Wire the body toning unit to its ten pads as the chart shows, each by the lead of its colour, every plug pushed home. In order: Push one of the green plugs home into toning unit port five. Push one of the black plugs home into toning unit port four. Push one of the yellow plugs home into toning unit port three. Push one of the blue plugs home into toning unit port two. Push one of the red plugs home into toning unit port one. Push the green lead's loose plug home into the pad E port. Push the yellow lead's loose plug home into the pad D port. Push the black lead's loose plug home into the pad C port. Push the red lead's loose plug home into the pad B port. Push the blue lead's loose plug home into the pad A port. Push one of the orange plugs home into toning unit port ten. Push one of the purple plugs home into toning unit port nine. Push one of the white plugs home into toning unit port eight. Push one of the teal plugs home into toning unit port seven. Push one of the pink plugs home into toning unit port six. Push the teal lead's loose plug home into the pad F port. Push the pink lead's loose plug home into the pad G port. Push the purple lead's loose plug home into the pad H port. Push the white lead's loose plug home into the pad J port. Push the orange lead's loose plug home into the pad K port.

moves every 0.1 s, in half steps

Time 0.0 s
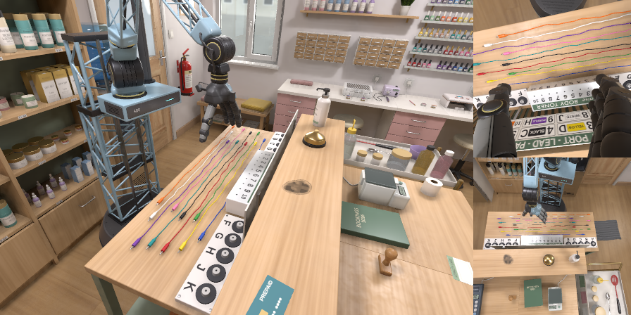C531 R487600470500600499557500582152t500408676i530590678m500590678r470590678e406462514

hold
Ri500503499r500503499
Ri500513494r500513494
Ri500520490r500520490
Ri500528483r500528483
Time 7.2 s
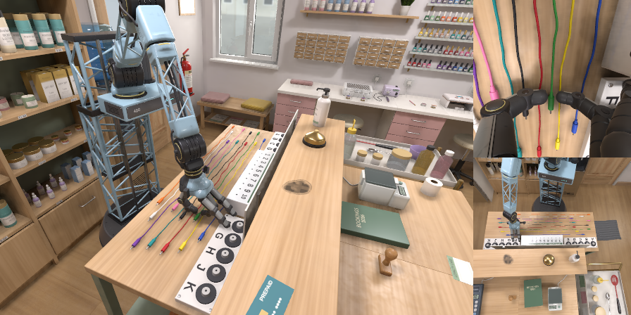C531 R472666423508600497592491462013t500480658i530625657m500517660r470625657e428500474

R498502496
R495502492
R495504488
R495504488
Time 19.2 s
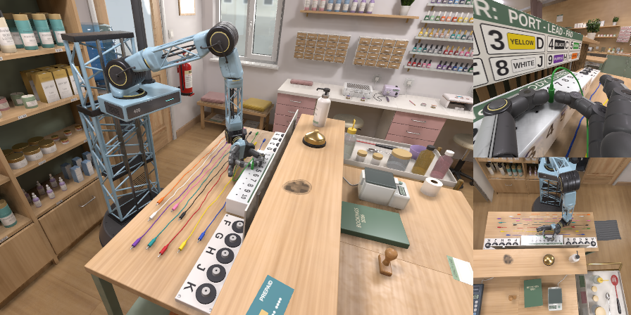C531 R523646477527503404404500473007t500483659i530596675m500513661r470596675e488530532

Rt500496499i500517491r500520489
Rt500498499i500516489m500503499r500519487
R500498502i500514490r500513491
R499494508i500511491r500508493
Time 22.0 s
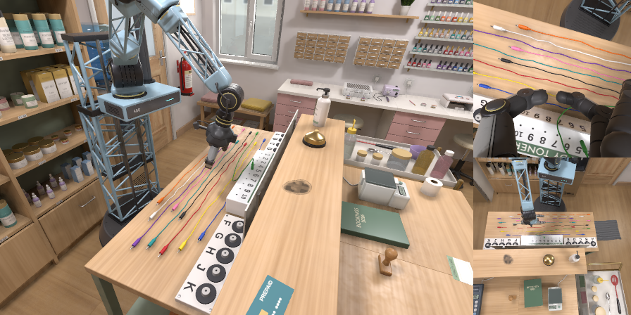C531 R480633459474597500516504599013t500480658i530625657m500517660r470624658e419485483

R473508450505566485500
R473508450501566488500
R475508452499566490500
R478508454497566490500
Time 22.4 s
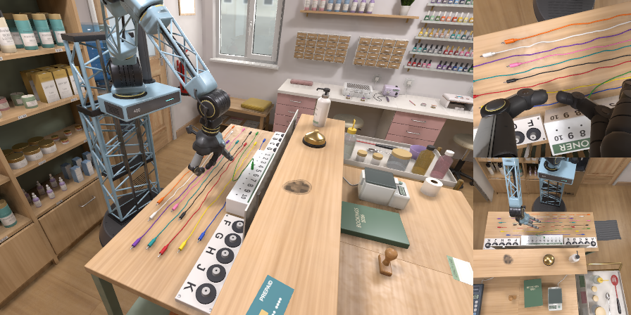C531 R474635448488599512565499576013t500480658i530625657m500517660r470623658e412485479

R477508452495566492500
R477510452493566495500
R478514454493566495500
R473518452493566495500
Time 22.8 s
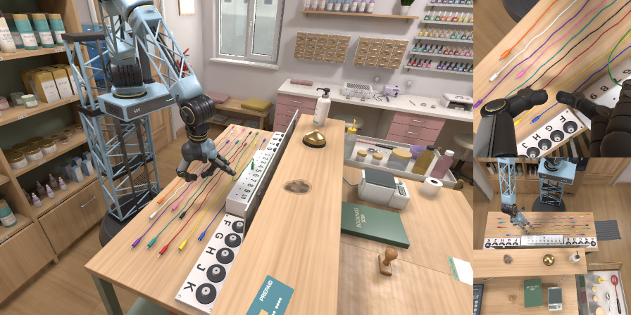C531 R470637439497599512591498542013t500480658i530625657m500517660r470623658e409485478

R469522449494566497500
R467530449492566497500
R465540449490566497500
R459548450490560497500
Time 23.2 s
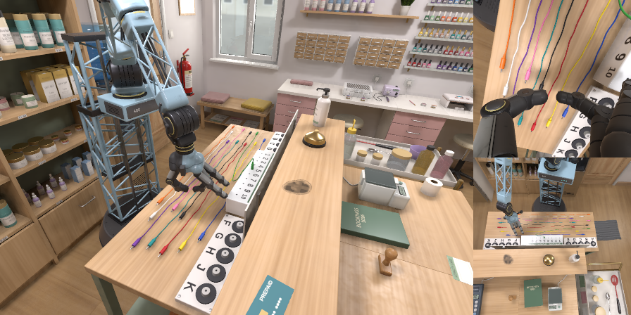C531 R463644427505600505599496489013t500480658i530625657m500517660r470623658e409486476

R457554452490550499500
R464550461492538501500
R473540474494526501500
R483524486494514501500
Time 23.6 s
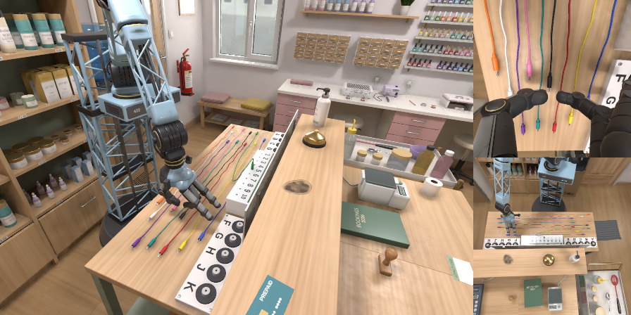C531 R456654419506600499593495464013t500480658i530625657m500517660r470623658e411491473

hold
hold
hold
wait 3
R502500502
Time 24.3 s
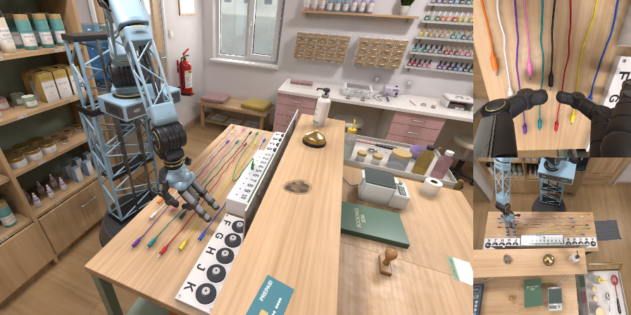C531 R456654419505600498593494464013t500480658i530625657m500517660r470623658e412491473

hold
hold
hold
R500518502
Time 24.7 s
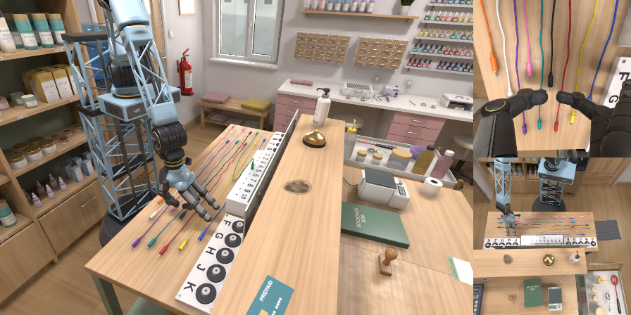C531 R456654419505600498593494464013t500480658i530625657m500517660r470623658e412491473

R500536502
R500546502
R502540500
R500530502
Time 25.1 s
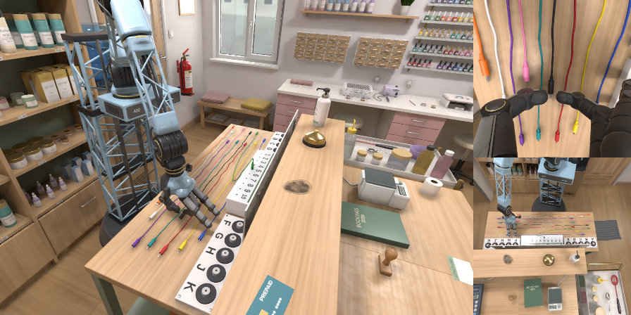C531 R456662419505600498593495464013t500480658i530625657m500517660r470623658e415496469

R500520500500500502500
R500510500
R500504500500500500500
hold
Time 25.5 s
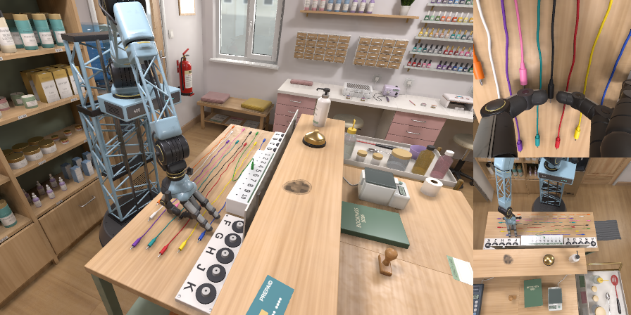C531 R456665419505600498593495464013t500480658i530625657m500517660r470623658e416498468

R498500500
hold
hold
R500502500
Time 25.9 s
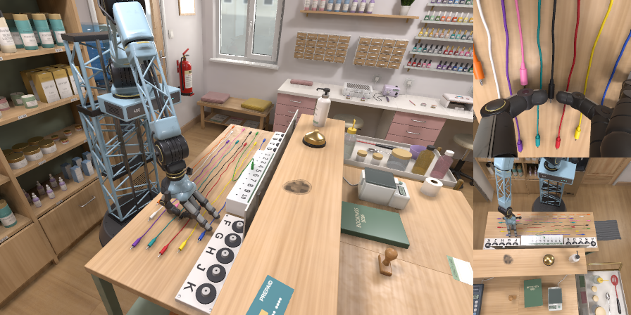C531 R456665419505600498593495464013t500480658i530625657m500517660r470623658e416498468

R500506500
R500508500
R500506500
R500502504
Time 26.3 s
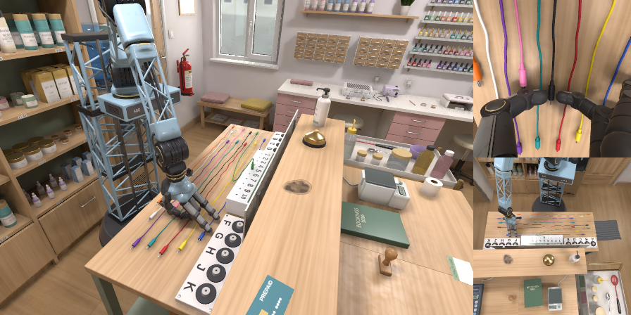C531 R456666419505600498593495464013t500480658i530625657m500517660r470623658e416499468

R503502508
R505502512
R505500514
R505500514t500500501
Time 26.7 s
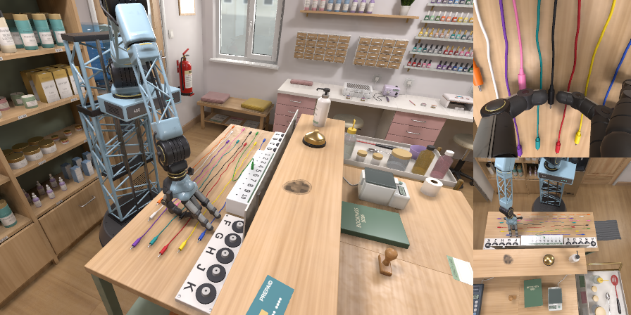C531 R457666422505600498593495464013t500481657i530625657m500517660r470623658e417499469

R505502514
R503502510
R503502506
Rt500503500m500497500
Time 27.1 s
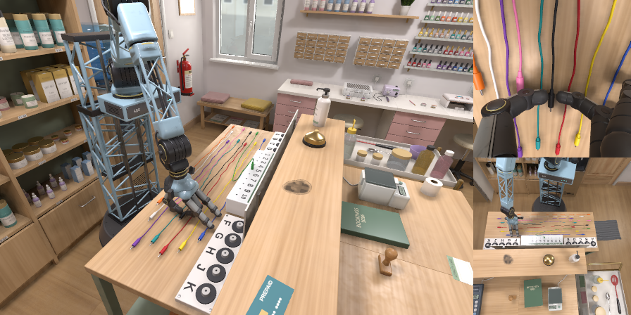C531 R458667423505600498593495464013t500481658i530625657m500517660r470623658e418498469

Rt500504500m500495500
Rt500504500
Rt500504500m500495500
Rt500499500m500499500
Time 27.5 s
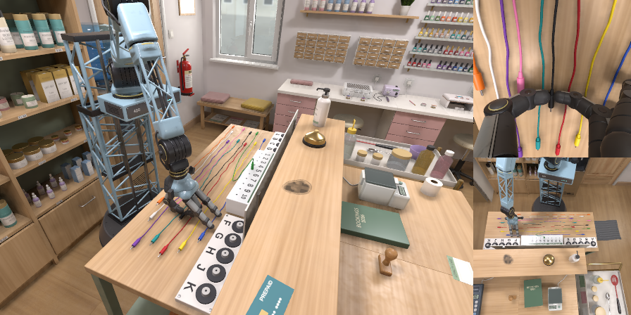C531 R458667423505600498593495464005t500484657i530625657m500513660r470623658e418498469

Rt500502499i500498502m500495497r500500499
Ri500495504m500494497r500498502
Rr500497502
Ri500496504r500499501
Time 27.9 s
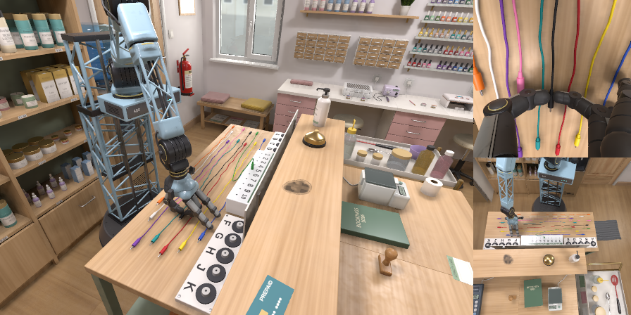C531 R458667423505600498593495464004t500484657i530620661m500512660r470618663e418498469

Ri500494505r500499501
Rt500503499
R500494500i500497502
R500482502
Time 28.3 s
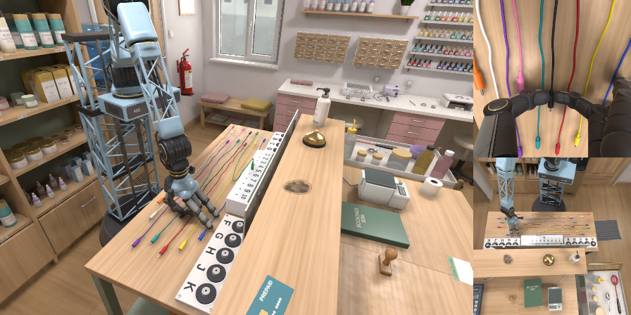C531 R458666423505600498593495464004t500484657i530615665m500512660r470618663e418498469

R503462508500490500500i500499500
R508442521502474500500i500498502
R515430533502458500500t500504498i500496503m500494497r500499501
R518432542502446500500i500495503m500493496r500498502
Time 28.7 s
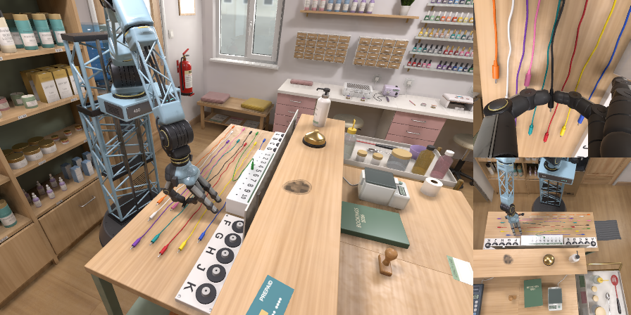C531 R460654428505600500599495485004t500484657i530612667m500512660r470618663e414491474

R522438546504438502500i500499500r500497502
R523444548504436502500t500505498i500497502m500492496r500497502
R522448546506438501500i500495503m500491495r500499501
R522454546506438503500t500506497i500493504m500490495r500501499
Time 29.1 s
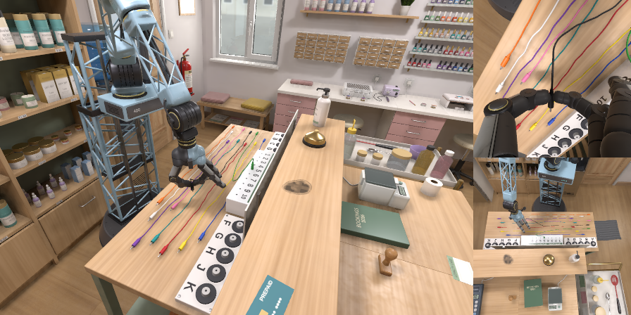C531 R464644437503600503597496524004t500485658i530609669m500512660r470611668e407483479

R524460542507438505500r500501499
R526466542507438505500t500507497i500494503m500489494r500499500
R526470540507438507500t500508496i500494503m500488493
R526472540505438508500i500494503m500487493r500501499
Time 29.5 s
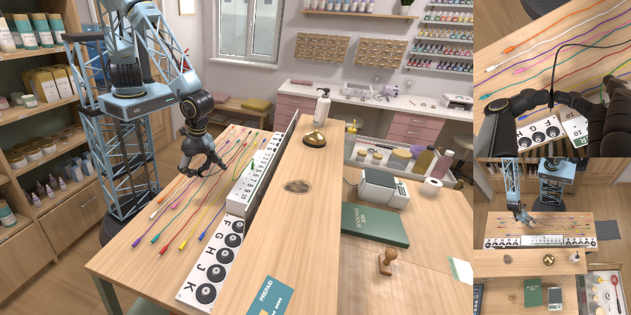C531 R469635447495600507572499569003t500485658i530600673m500512660r470605672e406481481

R528474540505438508500i500495503
R528476540505440508500
R528478540505440510500
R528480542503440514500i500498501r500504497
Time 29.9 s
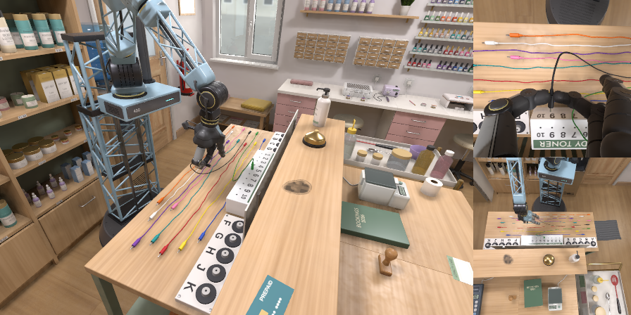C531 R474631456486599506535500594003t500485658i530596676m500511660r470604673e409481483

R528482542502440516500
R528484542498440516500
R526488542496440518500
R526490544492442521500
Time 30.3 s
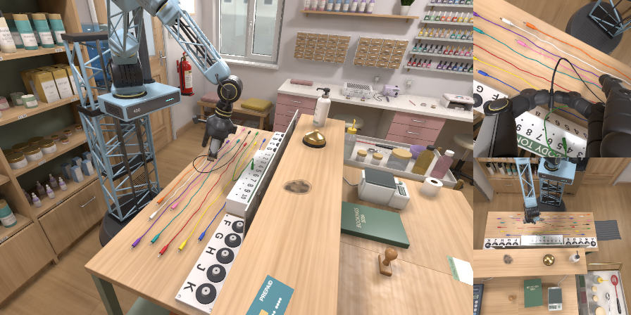C531 R479628463475597497497503600003t500485658i530595676m500511660r470602674e417481486

R528492544488442521500
R526492544486442523500
R524494544484444524500
R526498542480446524500e560508541
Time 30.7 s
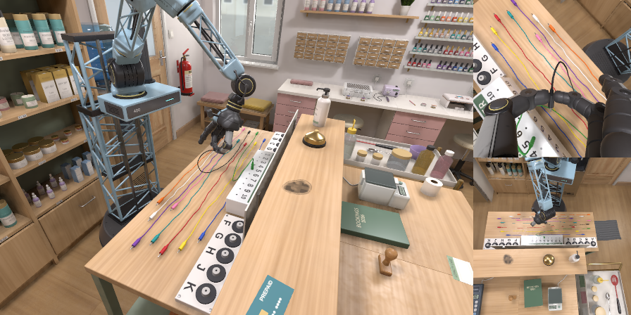C531 R485626472465589472451508587003t500485658i530595676m500511660r470602674e428481495

R524500542478448524500
R524502542476448526500
R524502542472448525500
R526504540470448525500
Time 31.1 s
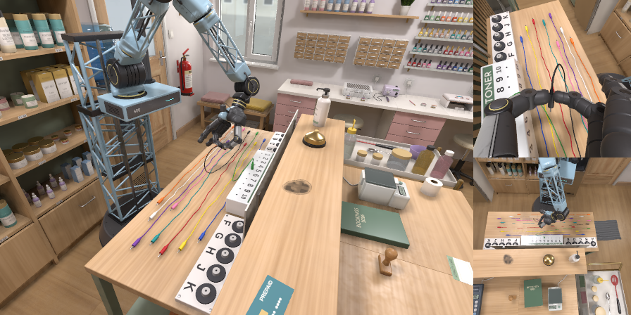C531 R490626480466575444421510561003t500485658i530595676m500511660r470602674e441484504

R527504536470450523500
R531506529468450521500
R532508523464450519500e569536550
R538510519461452518500e571544548
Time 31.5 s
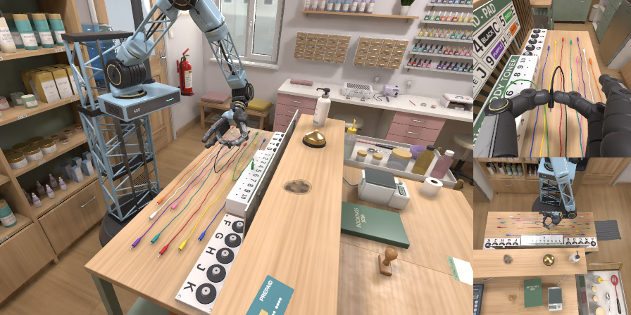C531 R497626485481555419404506527003t500485658i530595676m500511660r470602674e455489515

R545512510459454514500e573552547
R554514499457454510500e575560547
R559516486454454504500e574572543
R566518476452456501500e576584539
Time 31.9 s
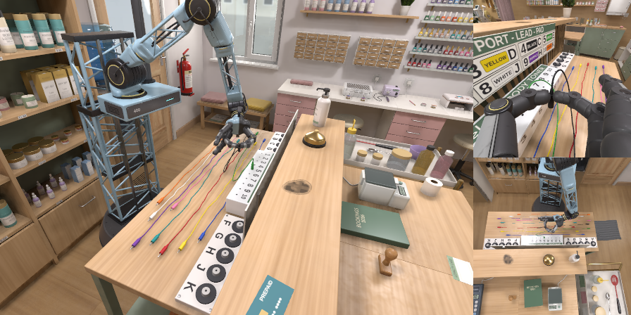C531 R510628484507527404400503493003t500485658i530595676m500511660r470602674e469501525

R568522476456462498500e572592535
R565528484464470497500e561588528
R554530495476478496500e546574522
R540528502486488497500e534554515
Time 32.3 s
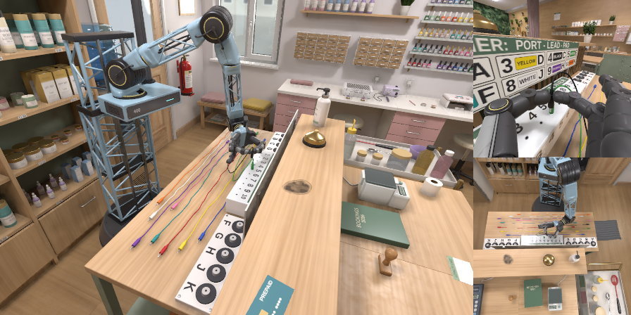C531 R522632482525506403403500475003t500485658i530595676m500511660r470602674e482517531

R529524505e521536508
R521520506498498500500
R511514505
hold
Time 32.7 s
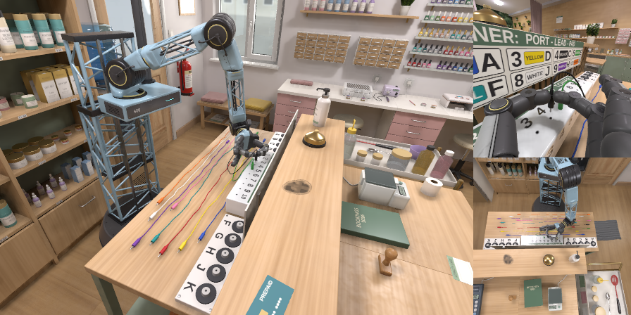C531 R527637483527503404404500473003t500485658i530595676m500511660r470602674e485523532

hold
hold
hold
hold
R498502502t500512493i500501499m500481487r500507495
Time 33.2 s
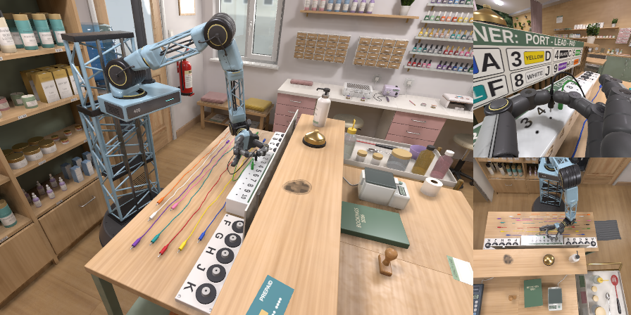C531 R527637483527503404404500473003t500485658i530595676m500511660r470602674e485523532

R497506506t500515491m500476483
R495508511r500507496
R497508508500498500500t500516490i500499500m500475482r500506496
R498508502
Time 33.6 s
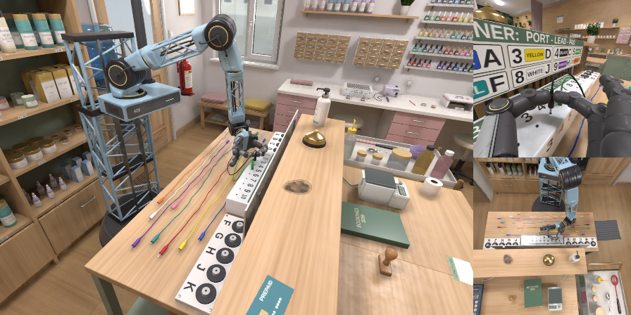C531 R526638485528503404404500472003t500485658i530595676m500512660r470604673e486524533

R500510498
R502510496
R502508496
R500506496
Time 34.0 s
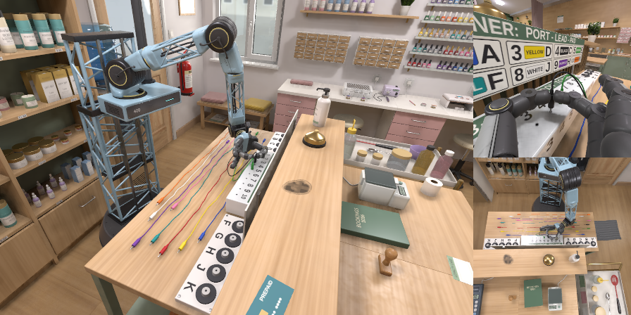C531 R527640484528503404404500472003t500485658i530594676m500512660r470603673e486526533

R500504498
R498506504
R497508510
R497508508
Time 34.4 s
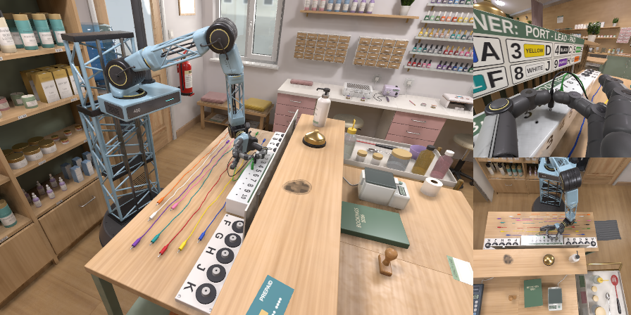C531 R526641484528503404404500472003t500485658i530594676m500511660r470603673e487527533

R499508506
hold
hold
hold
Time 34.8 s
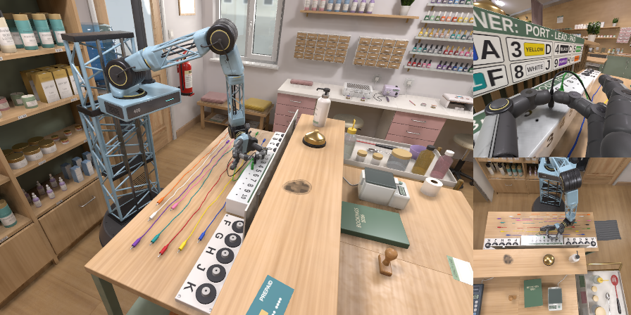C531 R526642484528503404404500472003t500486658i530594676m500511660r470603673e487528534

hold
hold
R499504506
hold
R499508506
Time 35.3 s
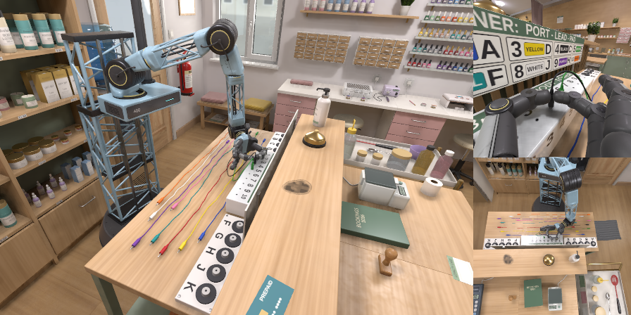C531 R526642485528503404404500472003t500486658i530594676m500511660r470603673e488528534

R499512506
R499516506e503512494
R499520506
R498522504
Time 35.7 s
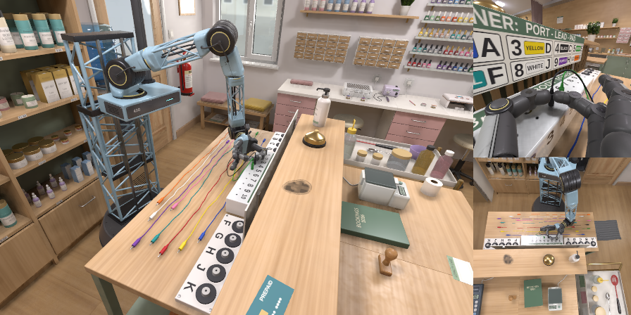C531 R526643485528502404404501472003t500485658i530594676m500512661r470603673e488530533

R498522504
R498520504
R498520504
R499516506
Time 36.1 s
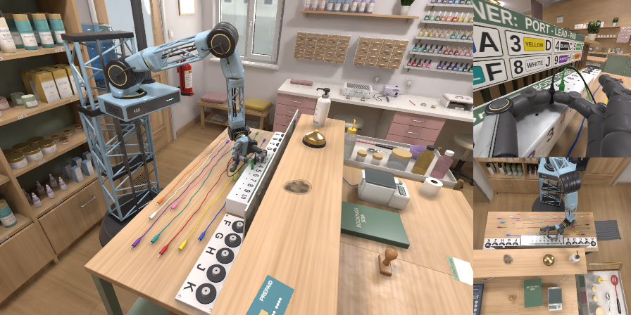C531 R526645485528503404404501472003t500485658i530594676m500512661r470603673e489531533

hold
hold
R499504506t500508495m500486492r500503499
R499498506t500500499m500499500r500501500
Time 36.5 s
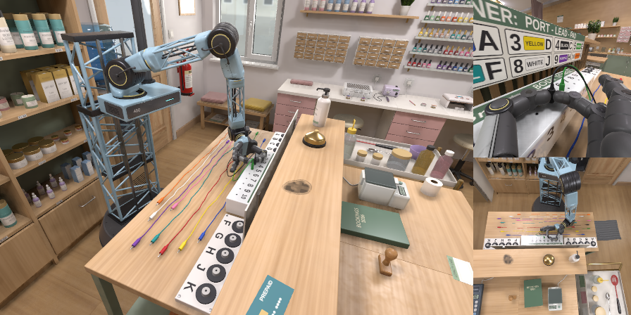C531 R526645485528503404404500472003t500485658i530594676m500512661r470603673e489531533

R498494502t500499500m500501500
R500490498
R503486488t500499500m500501500
R502486484t500498500i500502499m500502500r500502499
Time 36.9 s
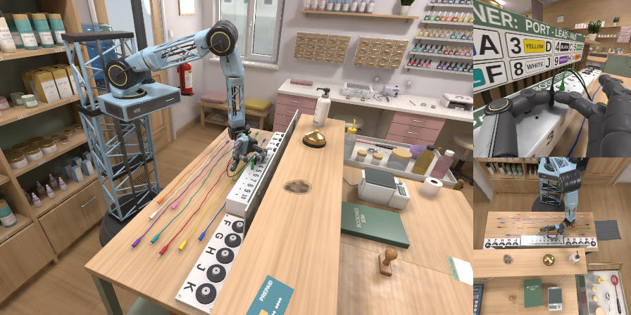C531 R527643484528503404404500472006t500484658i530595676m500513661r470603674e488529533

R503488488t500495500i500506498m500506500r500505497
R501492492t500494500i500515492m500507499r500509494
Rt500494500i500517490r500515489
Rt500498499i500516490m500501499r500510492
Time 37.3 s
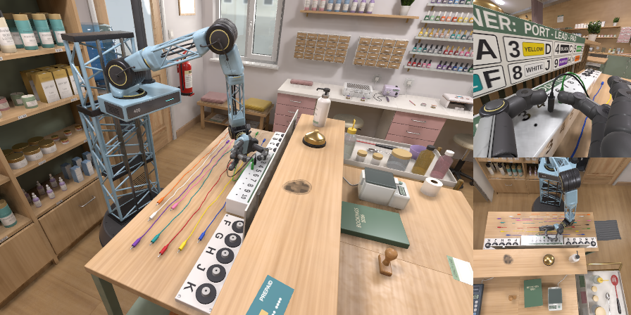C531 R527642482528503404404500472018t500478658i530610668m500520660r470613667e487528532

Rt500504500i500517487m500497500r500514488
Rt500507500i500512491m500495500
Rm500495500
Rt500504500m500495500
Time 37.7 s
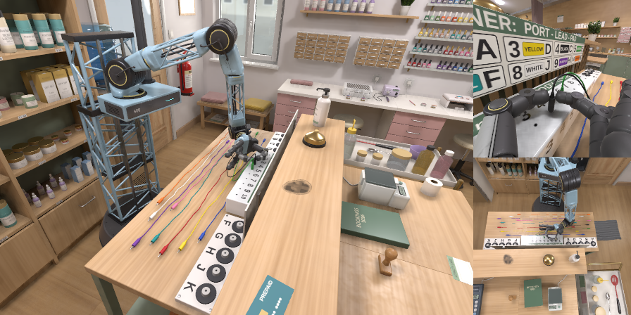C531 R527642482528503404404500472009t500483658i530624657m500516660r470618663e487528532

Rt500498500m500498500
Rt500503497i500497502m500492495r500504496
Rt500509494i500494505m500484490r500501499
Rt500514491i500493506m500480486r500497502
